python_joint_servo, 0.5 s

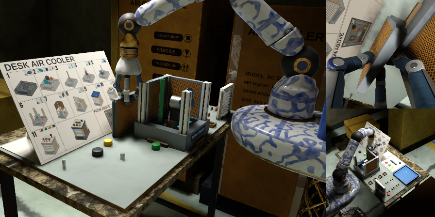R joints -14 43 16 81 -13 58 -148, 556 226 138, 0 0 -100, -100 -1 0, 18, tips 0 -21 147, 10 7 147, -15 9 146. Torso joints 540. Base. Camera -36 998 437, 48 -82 -32, -85 -52 6
arm.servo_j([-0.248, 0.755, 0.281, 1.406, -0.226, 1.011, -2.578])
arm.gripper.move(0.018)
arm.move_thumb(0.000, -0.021, 0.147)
arm.move_index(0.010, 0.007, 0.147)
arm.move_middle(-0.015, 0.009, 0.146)
torso.move(0.540)
base.move(0.000, 0.000, 0.000)

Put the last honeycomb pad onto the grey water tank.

arm.servo_j([-0.243, 0.720, 0.293, 1.382, -0.218, 1.071, -2.584])
arm.gripper.move(0.000)
arm.move_thumb(0.000, -0.003, 0.138)
arm.move_index(-0.005, -0.006, 0.135)
arm.move_middle(-0.001, -0.001, 0.138)
